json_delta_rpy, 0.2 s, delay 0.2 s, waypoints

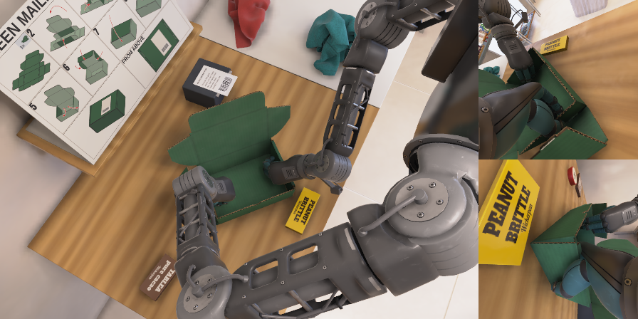R 338 11 21, 43 -51 -75, 64 75 -14, 5, tips 15 36 124, 21 57 124, 4 56 124, -12 54 121. L 448 199 49, 41 9 -91, 61 71 35, 0, tips 15 -39 124, 25 -53 125, 6 -52 125, -10 -42 56. Base. Camera 161 483 1138, 23 -36 -91, -88 -47 -4

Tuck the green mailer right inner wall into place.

{"right": {"position": {"x": -1.4, "y": -1.8, "z": -3.1}, "rotation": {"roll": -0.2, "pitch": -0.2, "yaw": 0.1}, "grip": 0.00, "thumb": {"thumb_x": 0.3, "thumb_y": 9.0, "thumb_z": -2.5}, "index": {"index_x": -0.2, "index_y": -5.5, "index_z": -1.9}, "middle": {"middle_x": 0.1, "middle_y": -2.6, "middle_z": -1.1}, "ring": {"ring_x": 0.0, "ring_y": -0.4, "ring_z": -0.1}}, "left": {"position": {"x": 2.4, "y": -1.8, "z": -2.7}, "rotation": {"roll": 2.7, "pitch": 1.6, "yaw": 0.4}, "thumb": {"thumb_x": 4.0, "thumb_y": -31.3, "thumb_z": -16.0}, "index": {"index_x": -3.8, "index_y": 14.0, "index_z": -6.2}, "middle": {"middle_x": -1.5, "middle_y": 15.2, "middle_z": -8.6}, "ring": {"ring_x": -1.0, "ring_y": -0.9, "ring_z": -0.8}}, "base": {"forward": 0.0, "left": -0.4, "turn_left": 0.0}}
